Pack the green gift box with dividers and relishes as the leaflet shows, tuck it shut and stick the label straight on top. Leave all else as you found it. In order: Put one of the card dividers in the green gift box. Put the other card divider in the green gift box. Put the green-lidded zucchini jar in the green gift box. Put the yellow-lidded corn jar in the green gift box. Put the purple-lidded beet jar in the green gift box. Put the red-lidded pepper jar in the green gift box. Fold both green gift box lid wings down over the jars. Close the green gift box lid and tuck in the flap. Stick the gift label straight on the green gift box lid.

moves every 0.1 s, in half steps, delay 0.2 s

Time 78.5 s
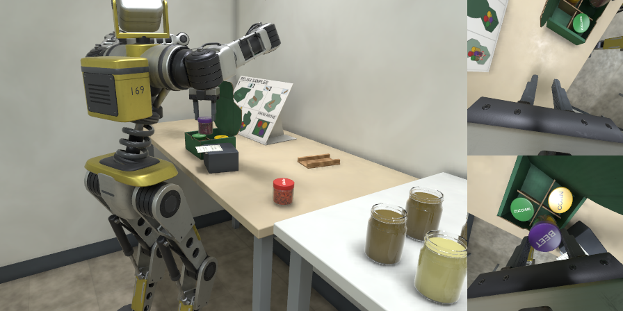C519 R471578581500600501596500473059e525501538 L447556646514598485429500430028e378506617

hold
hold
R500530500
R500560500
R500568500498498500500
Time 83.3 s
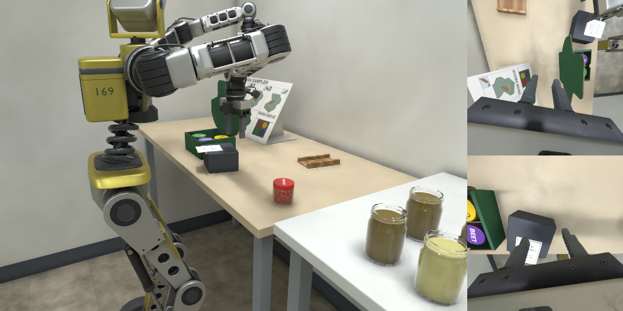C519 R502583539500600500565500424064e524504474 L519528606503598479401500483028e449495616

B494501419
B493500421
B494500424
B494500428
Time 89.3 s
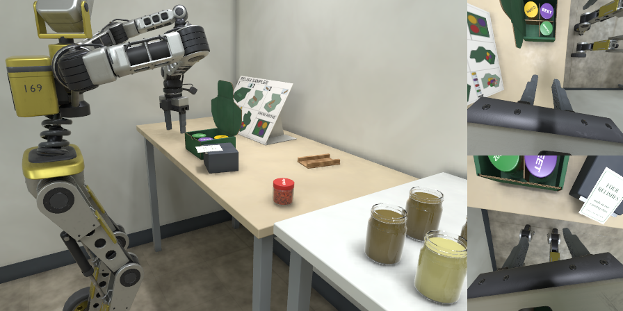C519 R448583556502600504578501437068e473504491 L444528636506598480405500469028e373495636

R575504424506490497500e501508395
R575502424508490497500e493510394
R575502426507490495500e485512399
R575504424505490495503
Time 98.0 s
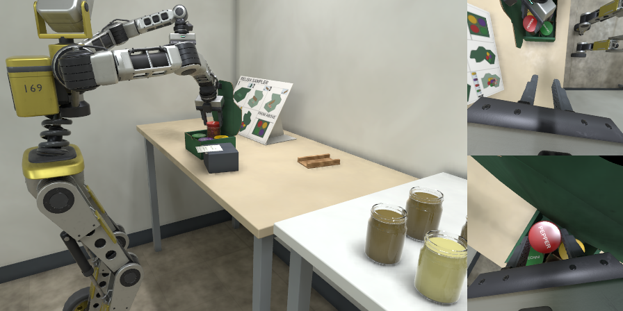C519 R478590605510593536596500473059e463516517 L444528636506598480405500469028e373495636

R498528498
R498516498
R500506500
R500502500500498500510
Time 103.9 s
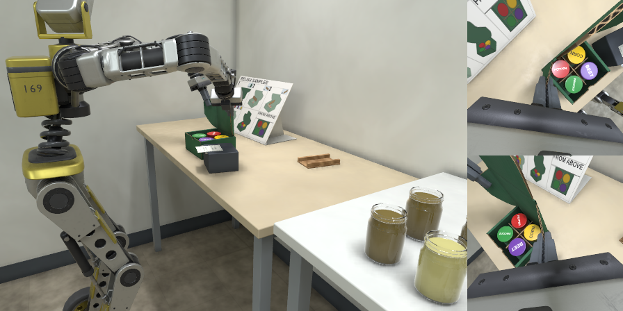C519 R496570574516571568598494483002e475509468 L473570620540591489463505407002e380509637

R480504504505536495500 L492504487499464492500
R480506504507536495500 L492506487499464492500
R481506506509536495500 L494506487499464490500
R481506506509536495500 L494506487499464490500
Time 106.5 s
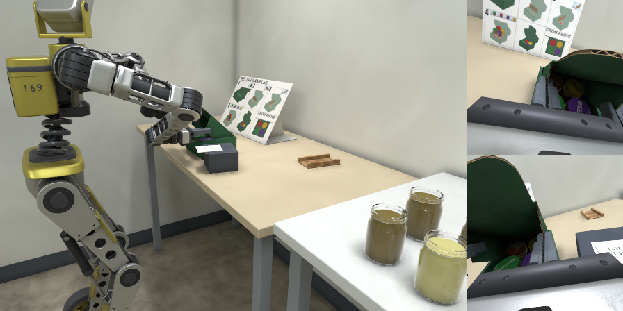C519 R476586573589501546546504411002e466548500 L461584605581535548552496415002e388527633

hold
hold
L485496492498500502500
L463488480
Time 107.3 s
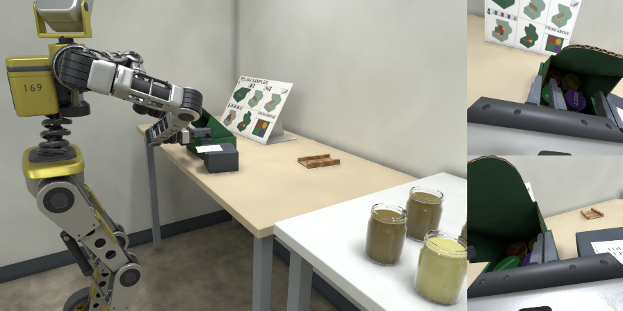C519 R476586573589501546546504411002e466548500 L454581601581538545550498413015e387525634

L486490518507526523500e431476531
L484490518507526523500e427478525
L484490518505526524500e432470521
L484490520507528525500e434466516
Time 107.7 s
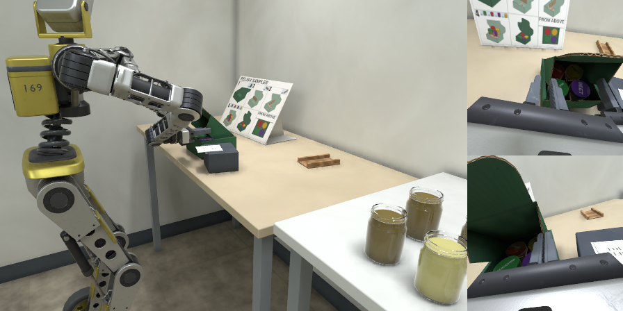C519 R476586573589501546546504411002e466548500 L450579604581548534534508406018e374521640

L486488520507528525500e437472512
L488488520507528525505e444480507
L492484519507528525500e456474503
L496480517507526523510e470474500
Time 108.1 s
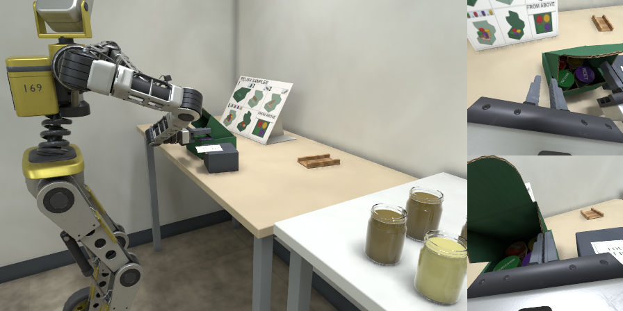C519 R476586573589501546546504411002e466548500 L447576608576562520512518402018e360515644

L501478512505524522500e487470496
L505478511505522522508e499470494
L511474511507522521500e509466493
L513470510507524521509e515462490
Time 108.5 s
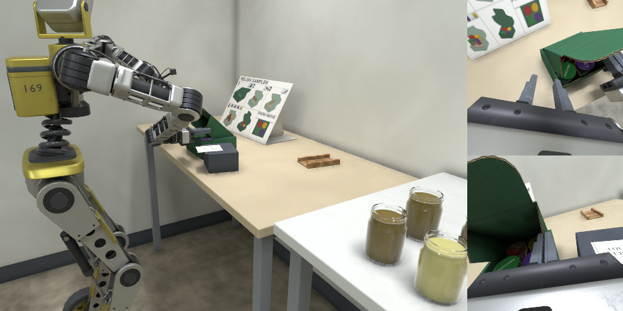C519 R476586573589501546546504411002e466548500 L447572612567573510490522403040e353509644

L517466510507526523500e523456487
L517464510507528525508e529462486
L519466506507528525500
L520468499505528526505
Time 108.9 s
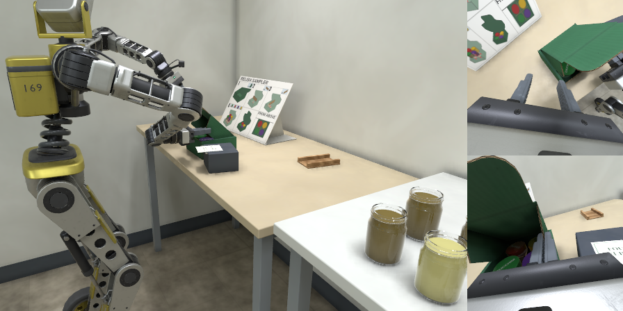C519 R476586573589501546546504411002e466548500 L450565614555583502468524408057e356501642

L519472492507528525500
L518478486507526523500
L519486477507524523500
L520490469507524521500
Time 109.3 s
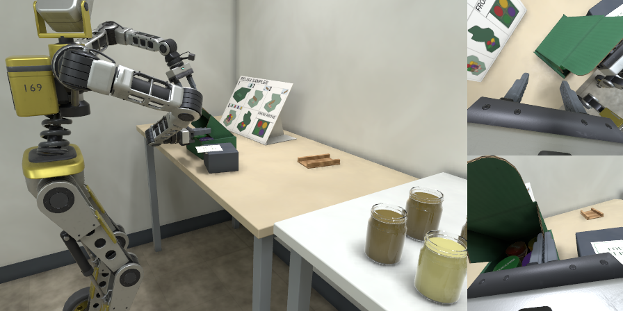C519 R476586573589501546546504411002e466548500 L454558613539592497446520418062e364495639

L521494461505524522500
L522498453505524522500
L526500448507524521500e569490455
L526502446507526523500e572492447
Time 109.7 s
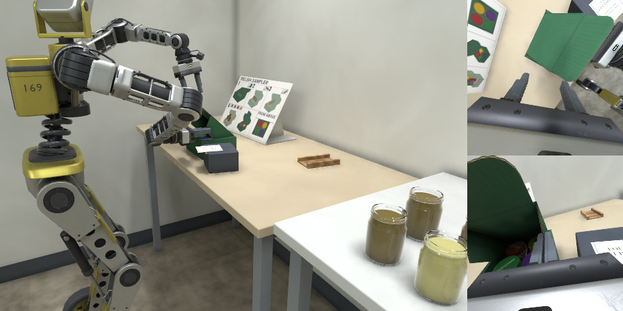C519 R476586573589501546546504411002e466548500 L459556606522597495429512430062e377493633

L524500447507526523500
L524500447507524523500
L517500462504518516500
L508500483
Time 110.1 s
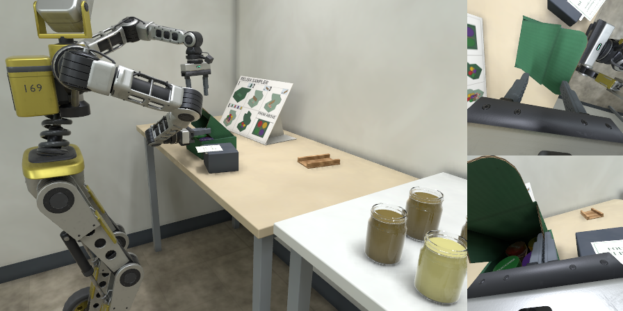C519 R476586573589501546546504411002e466548500 L464556594504600498416502446062e393492622

L502500498500502500500
hold
hold
hold
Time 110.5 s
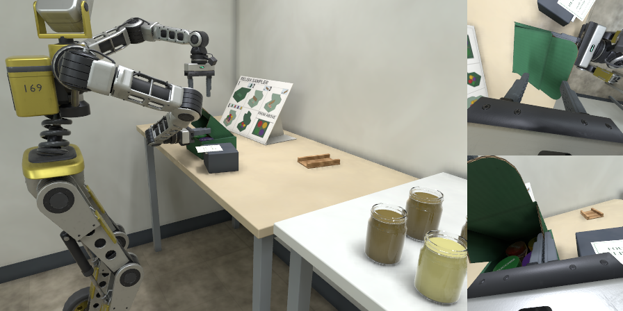C519 R476586573589501546546504411002e466548500 L466556591499600499413499451062e399493616

L500530504
L500558504
L500566502502498500500e508522503
L500560502e508520501
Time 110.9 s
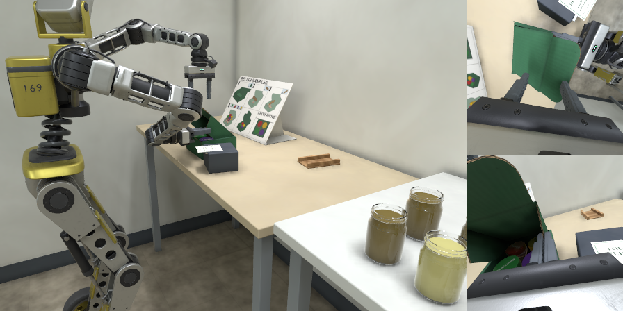C519 R476586573589501546546504411002e466548500 L466561591499600499413499451062e400494617

L502554502e506520501
L504548503502500498497e506520501
L504538503e504516501
L502528504e502512502
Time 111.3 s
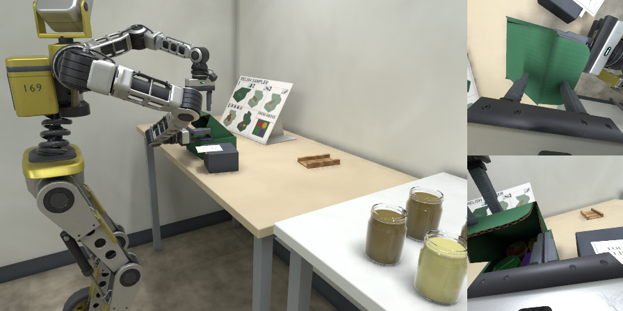C519 R476586573589501546546504411002e466548501 L466572591498600500413498451062e402499617

L500516502e500506502
L500508502e500502500
hold
hold
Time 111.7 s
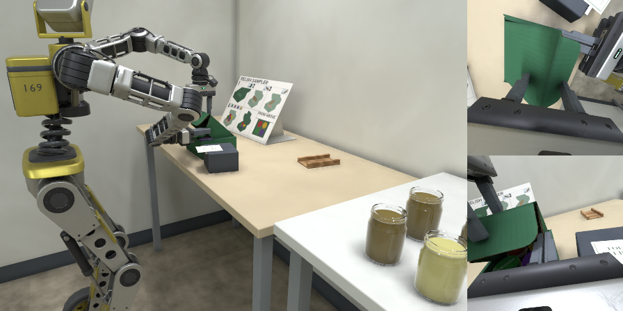C519 R476586573589501546546504411002e466548501 L466576591499600500413499451059e402501617

R500502500498500502512
hold
R500500500
R500500500
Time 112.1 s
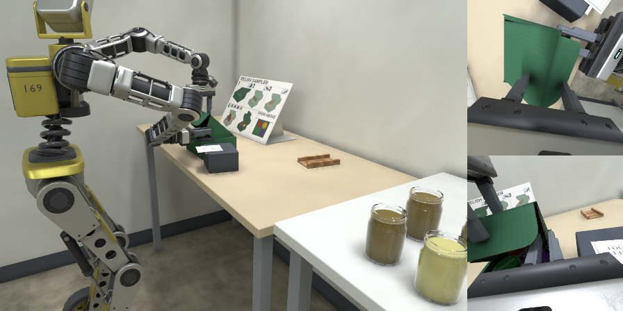C519 R476586573589501546546504411014e466548500 L466576591499600500413499451060e402502617

R496500499
R478500489e495520489
R459500477e491538477
R457496465e492540469
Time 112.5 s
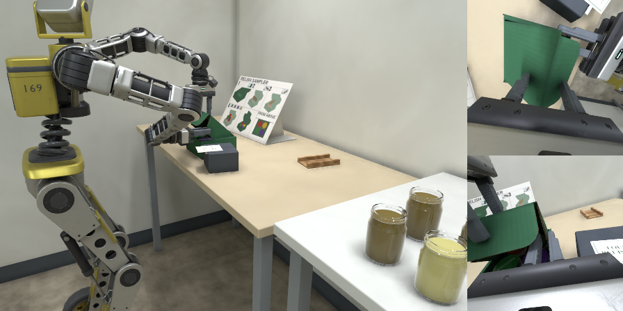C519 R475586573589502546546504411014e466548500 L466576591499600500413499451060e402502617

R471492459e495532462 L500504502502500498492
R496486452e505520443 L500510504508500487500
R517482445e511512426 L502518504515500474490
R522484453498500498500e507508431 L500520502518500467500
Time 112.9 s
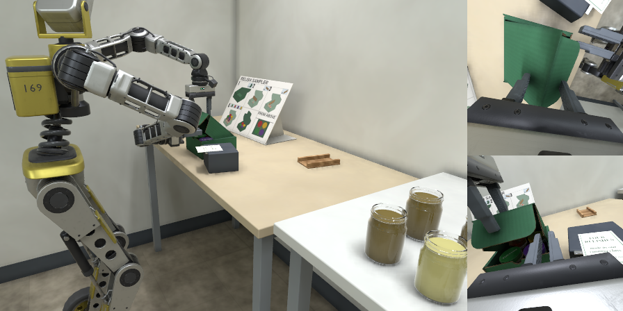C519 R468585565589502546546504411014e465555494 L466577591501600501413501450052e402501617

R516486468494502497500e502508449 L498520500518500467500
R511486478487502496500e502502466 L498522500518500467500e491488505
R508486481483502496500e505498473 L498526498518500467500e495506507
R506484483479502497500e503498477 L496526499517500472500e500512504
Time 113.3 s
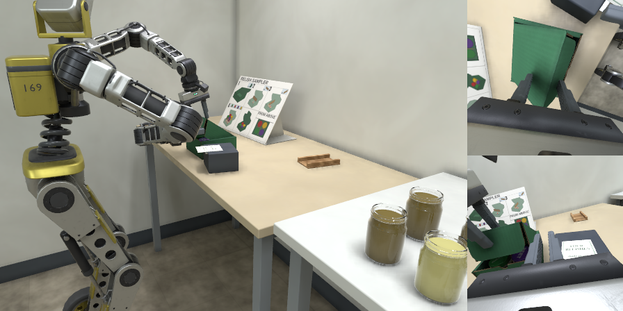C519 R471581556589503545545500411014e466557480 L465581591524596514416527452048e399496619

R504484483473504495500e499502480 L496526497513500476503e504518503
R500482486467504494500e494510483 L494520497508500485500e504518503
R499482490465504492500e490516487 L491518495503500494511
R497482492465504492500e489520493 L491516495502500498500
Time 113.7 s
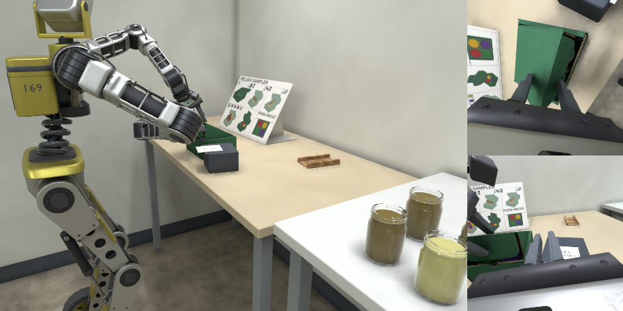C519 R472578552590508543543482412014e467557474 L464586590542588524424548457051e399498620

R497482494465504494503e488520498 L491516495500500500504
R495484495465504494500e486520504 L487526492495500509500
R495488495469504494500e487518508 L483534490490500517500
R496490497471504494500e489516509 L481542490487500526500
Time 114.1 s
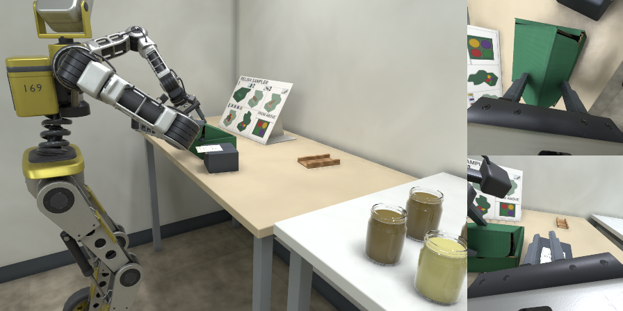C519 R472573551592514537539457419017e465561472 L463588589544586525425550457065e399500621

R496490497471504494500e489516511 L481550490482500533500
R495492495469504496500e487518512 L478558489480502537500
R493492493469504496500e485518512 L496524497483500526500
R489490491471504494500e481522510 L496514497487500522500
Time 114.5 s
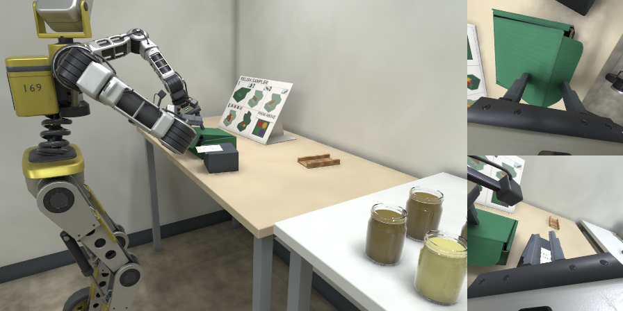C519 R470571549594518531535438430017e462565474 L460595588529594517418534453064e400503621

R489494493473502493500e470534506 L498514498490500517500
R491496493473502495500e460544501 L498512498
R491496493471504496500e456544501 L498508498
R491498491471504494500e456540505 L498486498
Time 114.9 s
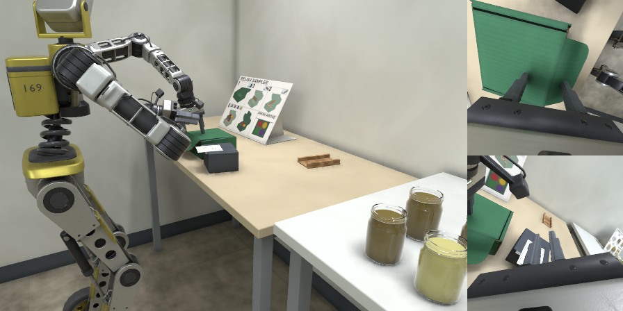C519 R468570548595520524531423444017e458570476 L460596588517598509415519451064e401507621

R489500491471504494503e456536503 L500458500498500502488
R487498490471504494500e456534505 L515436504494500503500
R485498490471502494500e458528505 L529432508488500503474
R487500490471502496500e460526505 L552442516480500504500
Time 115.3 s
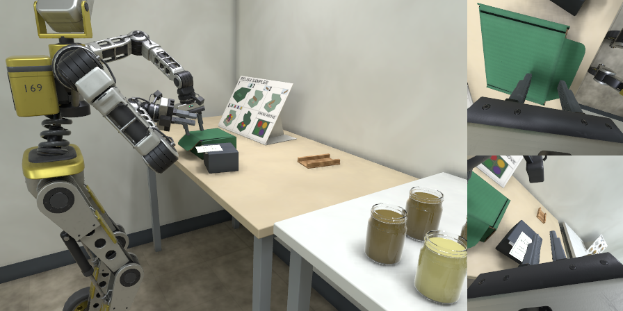C519 R466569546596521517526412461020e448579477 L460590587516598508415518451052e400505621

R487500492471504496500e460524505 L571450521474498503474
R485502490471504494500e463522507 L577456523470498504500
R485500490471504494500e466518504 L573458521472498503500
R487500490471504494500e466516504 L546474512484500502500
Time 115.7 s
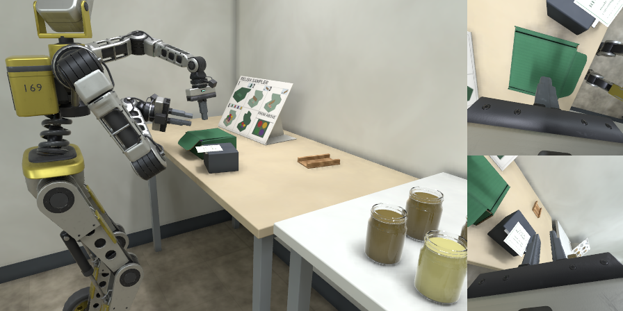C519 R463569544597521510522404481020e439585478 L472578591513599493415507448000e400505622

R487500490473502495500e470514502 L517492504
R489500495484502498500e482510502 L502500502
hold
R502500500500500498500
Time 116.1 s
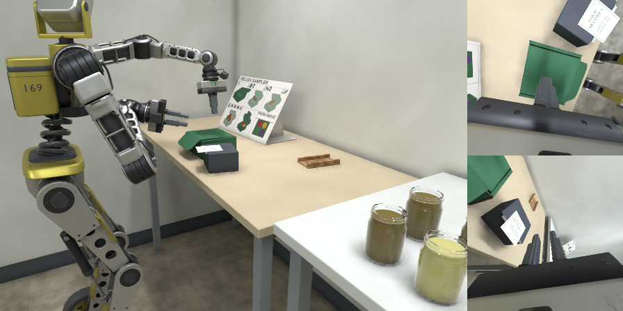C519 R459569541598519504519402501020e432588479 L480574593511598482415500448000e404509618

hold
R500500500
L496502499502498498525
L477510491511498491500
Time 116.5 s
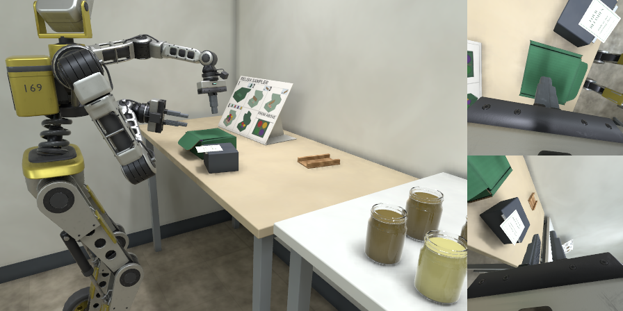C519 R460569541598518504518402501020e432589479 L480573593511598483415500448000e404509618

L454518484520498483540
L438524475526498479524
L432526472527500476533
L430526470527500476500
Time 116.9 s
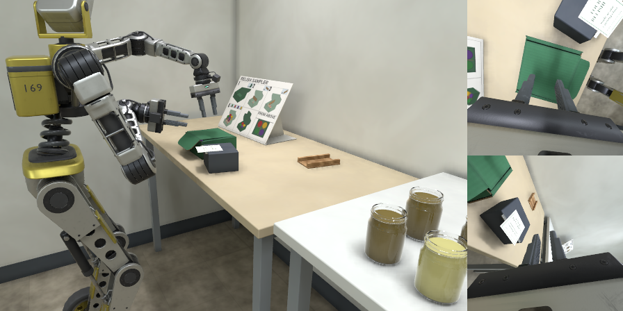C519 R459569541598518504518402501020e432589479 L473576591520598493416514447048e400505622

L430526470527498476525e491458491
L434526472528498478500
L438528475526498479512
L454532484522498481500
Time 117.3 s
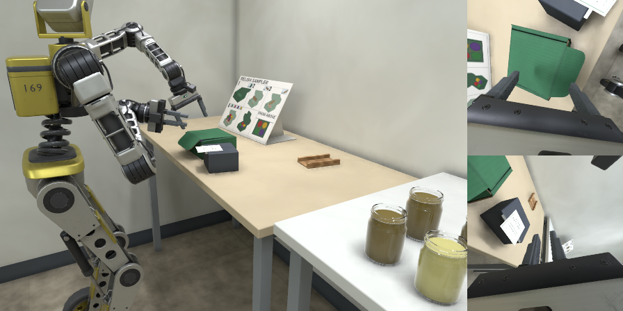C519 R459569541598518504518402501020e432589479 L458582585538592514421539452098e394496623

L473538491516498486500
L496544500511500491500
L515550510505500495500e517556504
L526550517e504568518
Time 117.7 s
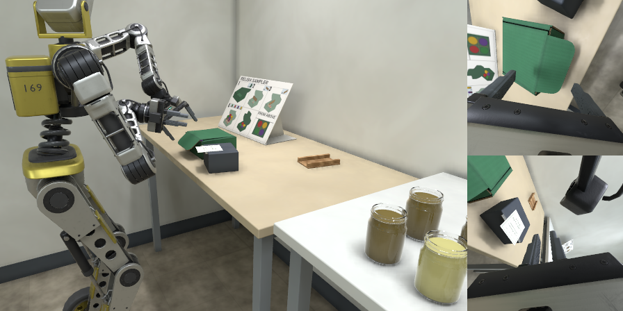C519 R459569541598518504518402501020e432589479 L450589582549583527428556459110e399498619

L531542518e497564521
L528518515e494534515
L520492512e495500505
L513478508498500502500
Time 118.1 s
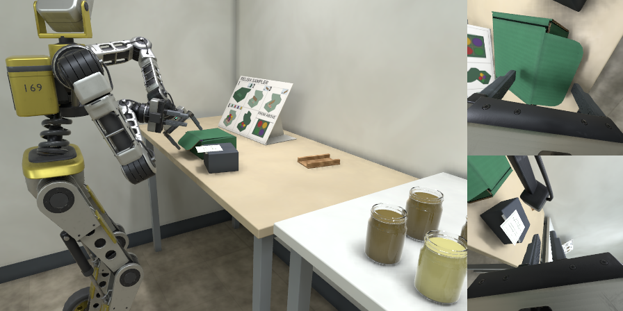C519 R459569541598518504518402501020e432589479 L456599585549582528429557459110e401511621

L511472507497500504500
L511472507495500507500
L513474506495500509500
L515476508495500509500
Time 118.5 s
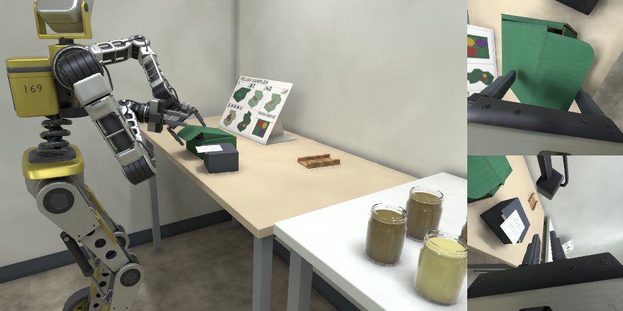C519 R459569541598518504518402501020e432589479 L459594587548584527427555459110e400509622

L517478510495500509500
L520482512495500509500
L522486511495500509493
L524492511493500511500
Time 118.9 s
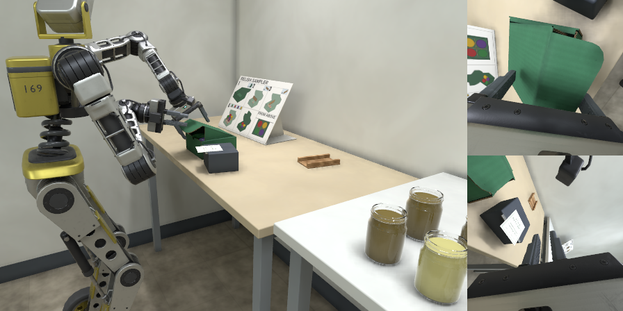C519 R459569541598518504518402501020e432589479 L462589589542588524424548457110e398505623

L524500513492500513491
L524506513492500513500
L522518513492500515497
L515520510494500513500
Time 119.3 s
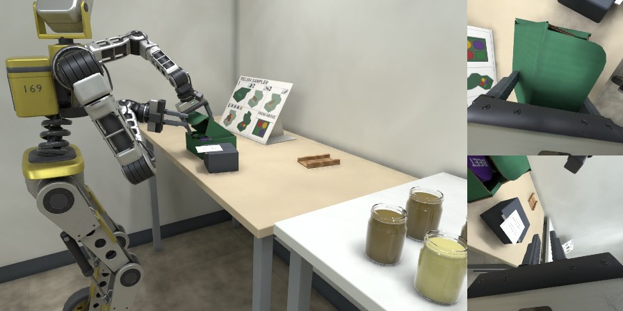C519 R459569541598517504517402501020e432589479 L467587591535592519420540455098e398505623

hold
hold
L494520499
L494520499495500511513
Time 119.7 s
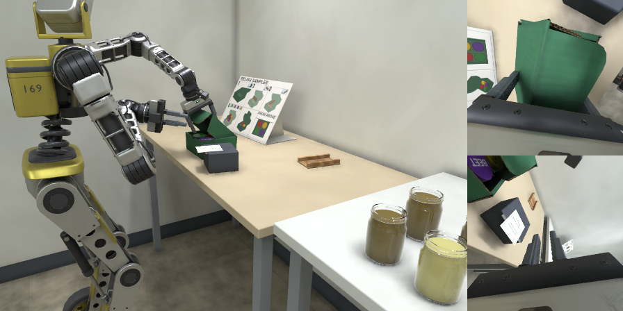C519 R459569541598518504517402501020e432589479 L470587593533593518419537454097e399506622

L487514496
L483504492e498490500
L478488489e496484500
L476482487497500506500
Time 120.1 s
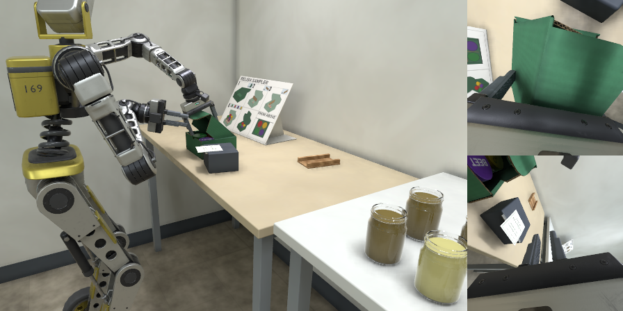C519 R460569541598518504518402501020e432589479 L469589593529594516418534454110e400507622

L476478487493498511500
L476472487490500515500
L480472488490500519500
L485476492489500524500
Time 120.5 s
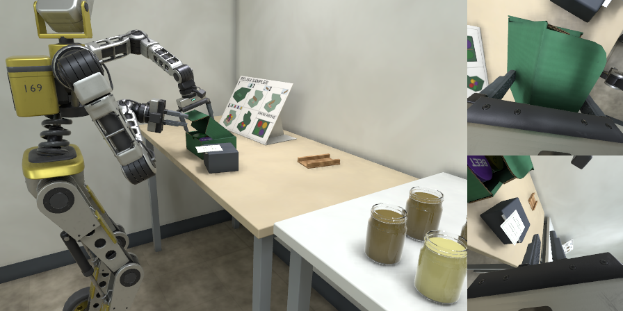C519 R459569541598518504518402501020e432589479 L464585590524596513416527452110e398504623

L489478493485500528500
L494478497482500531500
L496480499482500533500
L498482498482500533500
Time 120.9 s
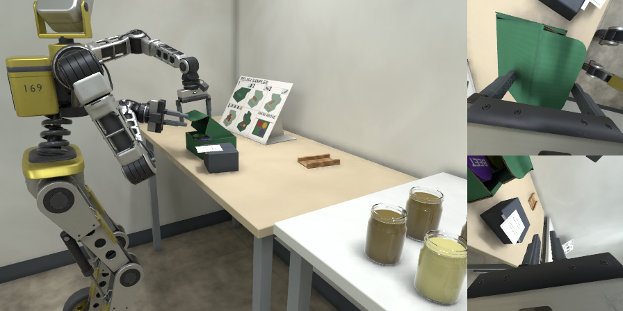C519 R459569541598518504518402501020e432589479 L461579588505600503413506451110e398503622

L500482498482500531500
L502484502482500531500e532516468
L504484503484500532500
L504484501484500530500
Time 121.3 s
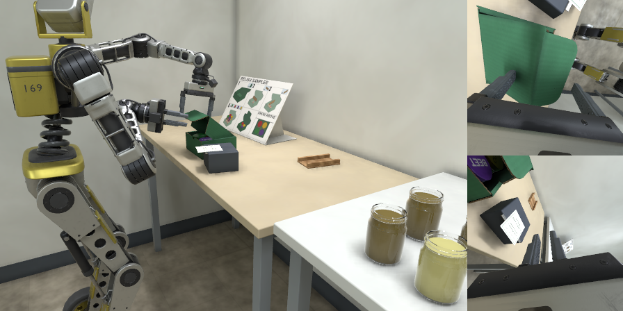C519 R459569541598518504518402501020e432589479 L460575588481598489415478452110e403508619

L502490500489500522500
L502496502495500509500
hold
hold
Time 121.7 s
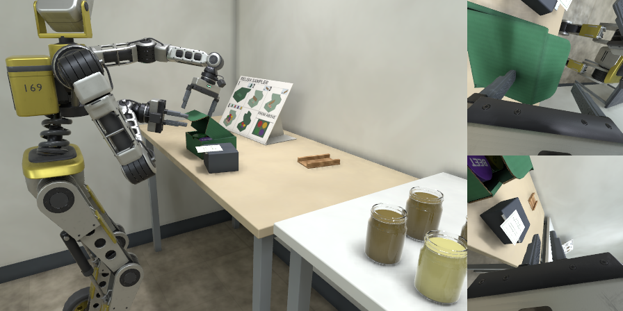C519 R459569541598518504518402501020e432589479 L461572588463591479421458455110e410512610

L504502503502498498491
L507506505503498496482
L509508505505500495500
L509508505505500493491
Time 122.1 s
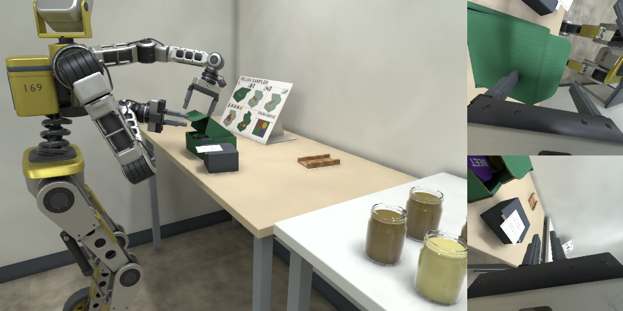C519 R459569541598518504518402501020e431589479 L462572589464591479421459455092e411513610

L508508503505500489500
L507508505506500487491
L507508505508500487500
L506508503510500485495
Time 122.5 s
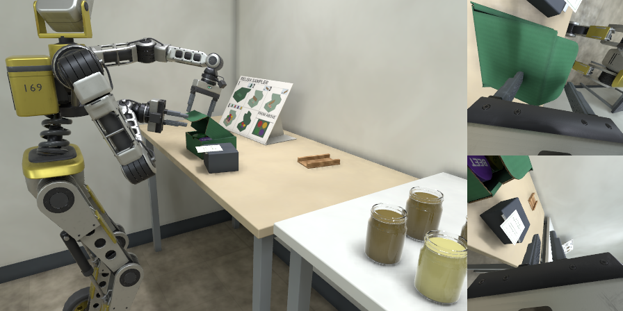C519 R459569541598518504518402501020e432589479 L464574590470594483418466453074e410512611

L504508503512500480500
L502510504513500476495e475472525
L502510502515500474500e473474526
L502510502515500474495e477482523
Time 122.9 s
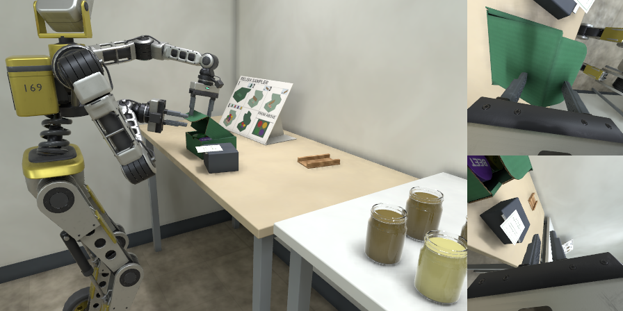C519 R459569541598518504518402501020e432589479 L465576590483598491415481451064e407510615

L504512501513500474500e482482516
L504512503513500476495
L504510503513500476500
L504510503515500476496
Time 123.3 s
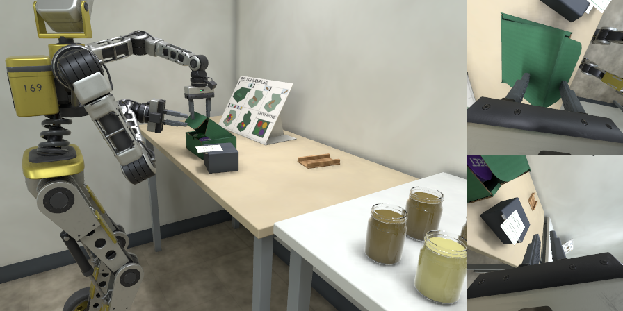C519 R459569541598518504518402501020e432589479 L465578591502600501413503450054e402505619

L502512504515500476500
L502512502513500476495
L502514502513500478500
L502512502513500478500
